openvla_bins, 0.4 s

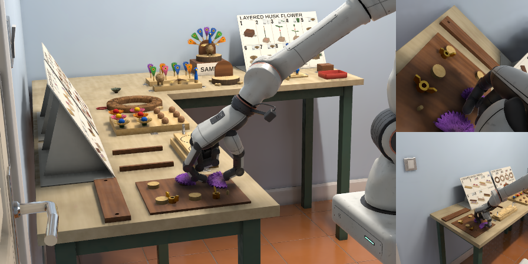R 43 124 1660, 4 91 40, -99 10 -12, 21, tips 24 37 155, 24 96 156, 9 61 94, -14 58 84, -30 58 76. Base. Camera 562, -3 -96 -26

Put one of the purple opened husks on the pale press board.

123 78 135 124 124 128 12 128 128 128 128 128 128 128 130 125 127 130 126 127 129 126 128 128 128
